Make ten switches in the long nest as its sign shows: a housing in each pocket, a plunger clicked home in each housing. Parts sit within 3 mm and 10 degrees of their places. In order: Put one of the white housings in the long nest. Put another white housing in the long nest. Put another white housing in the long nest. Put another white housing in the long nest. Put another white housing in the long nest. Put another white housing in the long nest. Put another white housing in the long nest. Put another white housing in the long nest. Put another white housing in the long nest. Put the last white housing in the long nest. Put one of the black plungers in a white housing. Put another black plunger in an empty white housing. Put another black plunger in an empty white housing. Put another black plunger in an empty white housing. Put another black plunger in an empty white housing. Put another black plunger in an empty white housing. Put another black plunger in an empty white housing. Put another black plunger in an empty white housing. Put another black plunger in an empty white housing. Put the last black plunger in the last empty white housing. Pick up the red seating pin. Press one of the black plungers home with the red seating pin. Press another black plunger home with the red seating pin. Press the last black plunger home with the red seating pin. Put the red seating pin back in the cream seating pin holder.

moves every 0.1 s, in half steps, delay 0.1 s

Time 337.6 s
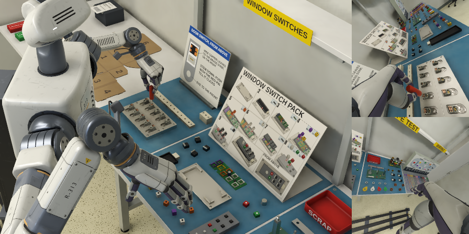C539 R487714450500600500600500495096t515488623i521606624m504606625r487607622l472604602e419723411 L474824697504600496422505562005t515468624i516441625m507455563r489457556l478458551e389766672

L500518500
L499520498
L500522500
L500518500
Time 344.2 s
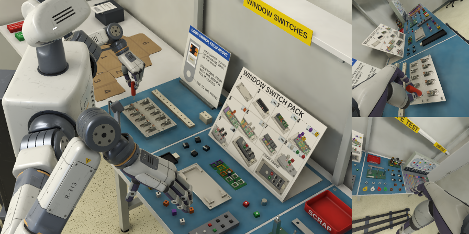C539 R487714450500600500600500495096t515488623i521606624m504606625r487607622l472604602e419724411 L456821699504600497422505562005t516468624i516441625m507455563r489457556l478458551e379771662

L499514498
hold
L502502499
L502500496
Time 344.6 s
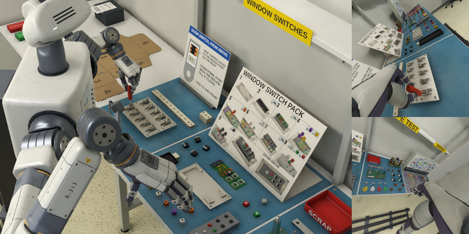C539 R488714450500600500600500495096t515488623i521606624m504606625r487607622l472604602e419723411 L453825698504600497422505562005t516468624i516441625m507455563r489457556l478458551e378772660

L503500495
hold
L500498500
L498492501
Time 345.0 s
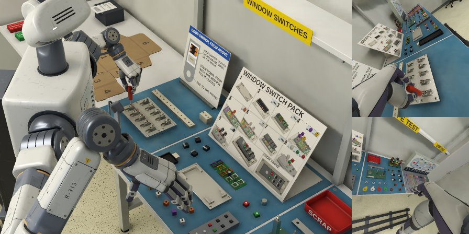C539 R487714450500600500600500495096t515488623i521606624m504606625r487607622l472604602e419723411 L453825697504600497422505562005t516468624i516441625m507455563r489457556l478458551e378772660

L502488496
L508486491
L509490489
L508494493
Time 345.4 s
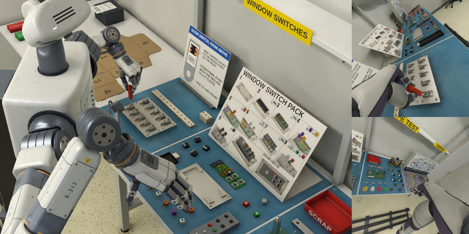C539 R487714450500600500600500495096t515488623i521606624m504606625r487607622l472604602e419723411 L453824697504600496422505562005t516468624i516441625m507455563r489457556l478458551e378772660

hold
hold
hold
hold
L500498500
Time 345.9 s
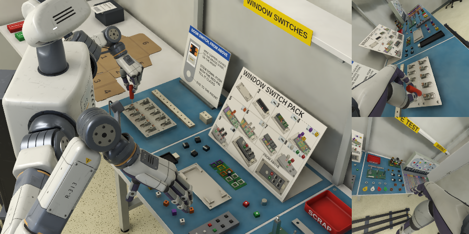C539 R488714450500600500600500495096t515488623i521606624m504606625r487607622l472604602e419723411 L455823695504600496422505562005t516468624i516441625m507455563r489457556l478458551e378772660

L495498497
L489502494
L486508493
L490510495
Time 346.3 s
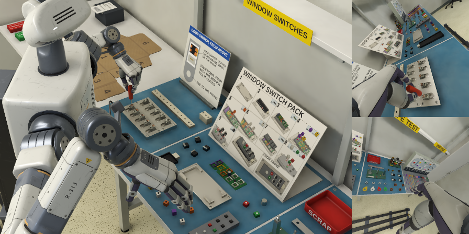C539 R488714450500600500600500495096t515488623i521606624m504606625r487607622l472604602e419724411 L454823695504600496422505562005t516468624i516441625m507455563r489457556l478458551e377772659

L495512497
L499512498
L500510500
L501506502
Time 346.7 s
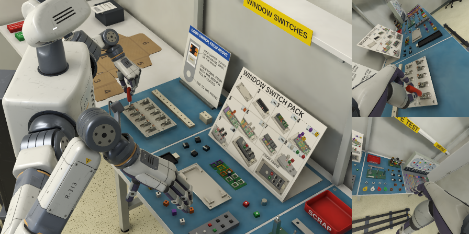C539 R488714450500600500600500495096t515488623i521606624m504606625r487607622l472604602e419724411 L452825694504600496422505562005t516468624i516441625m507455563r489457556l478458551e376772658

L503502500
L504500502
hold
L501500502
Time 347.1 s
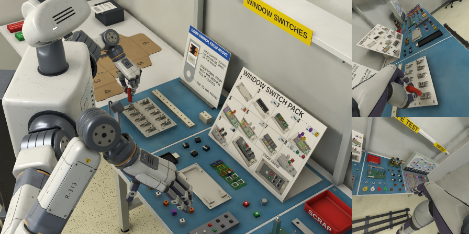C539 R487714450500600500600500495096t515488623i521606624m504606625r487607622l472604602e419724411 L453826694504600496422505562005t516468624i516441625m507455563r489457556l478458551e377773658

hold
L501500502
hold
hold
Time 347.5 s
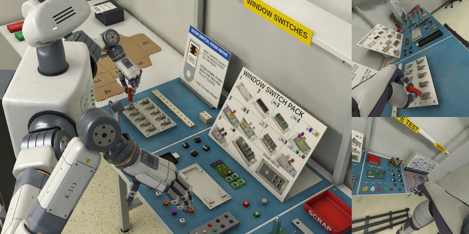C539 R487714450500600500600500495096t515488623i521606624m504606625r487607622l472604602e419724411 L453826695504600496422505562005t516468624i516441625m507455563r489457556l478458551e377773658

hold
L500498500
L500494500
L500488500
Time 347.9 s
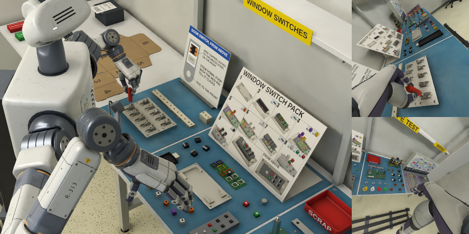C539 R488714450500600500600500495096t515488623i521606624m504606625r487607622l472604602e419724411 L453825695504600496422505562005t516468624i516441625m507455563r489457556l478458551e377773658

L507486502
L513486502
L513490502
hold
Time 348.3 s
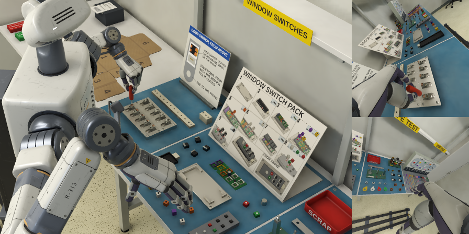C539 R487714450500600500600500495096t515488623i521606624m504606625r487607622l472604602e419724411 L455823695504600497422505562005t516468624i516441625m507455563r489457556l478458551e378772659

hold
hold
L496510501
L494518502502500499500
L497520503
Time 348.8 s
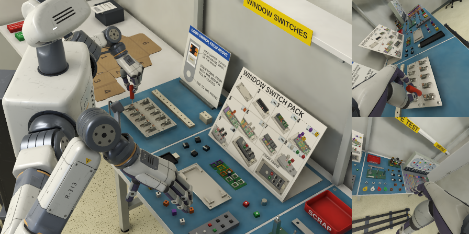C539 R487714450500600500600500495096t515488623i521606624m504606625r487607622l472604602e419724411 L455823695504600497422505562005t516468624i516441625m507455563r489457556l478458551e378772660

L498516501
hold
hold
hold
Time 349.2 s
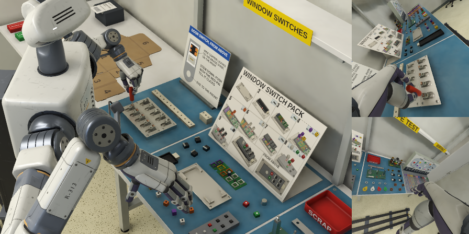C539 R487715449500600500600500495096t515488623i521606624m504606625r487607622l472604602e419724411 L454825695504600497422505562005t516468624i516441625m507455563r489457556l478458551e378773659

hold
hold
hold
hold
hold
